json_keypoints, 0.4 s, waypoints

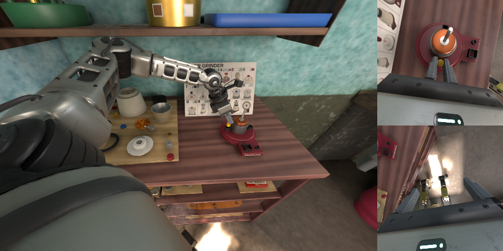R 377 -145 257, 0 0 -100, 0 -100 0, 110. L 544 206 89, 35 -36 -87, -72 -70 0, 15. Head 42 42. Camera 103 56 435, 56 50 -66, 66 -75 0
{"right": {"points": [376.7, -145.4, 376.9, 376.7, -80.2, 257.0, 376.6, -210.2, 256.8]}, "left": {"points": [502.6, 249.2, 193.1, 531.9, 193.8, 89.2, 556.9, 218.0, 89.2]}, "head": [0.725, 0.725]}

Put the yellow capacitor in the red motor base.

{"right": {"points": [376.8, -145.4, 376.9, 376.9, -80.3, 257.0, 376.5, -210.3, 256.8]}, "left": {"points": [503.1, 249.3, 170.8, 537.4, 199.4, 66.7, 551.8, 213.3, 66.7]}, "head": [0.722, 0.725]}
